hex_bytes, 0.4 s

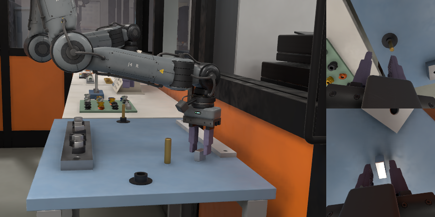R 116 300 1097, 0 100 1, 83 0 -56, 34. L -135 183 1621, 0 100 0, -34 0 -94, 34. Base. Camera 333, 1 17 99, 100 -3 0

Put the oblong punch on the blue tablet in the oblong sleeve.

8047FF80D800800800EA2800800800800800800A35800800800
